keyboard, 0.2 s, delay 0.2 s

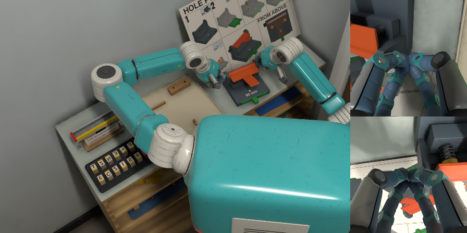R 203 1340 1122, -30 81 50, -86 -46 23, 5, tips 0 -9 123, 7 0 123, 0 9 123, -9 0 123. L 41 1348 1056, 41 89 20, -27 32 -91, 1, tips 0 8 122, 6 0 121, 0 -6 121, -9 0 122. Base. Camera 1415, -7 83 56, 100 9 0

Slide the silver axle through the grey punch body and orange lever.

R> d7 w3 x1 L> a6 s3 x1 index 1 0 0
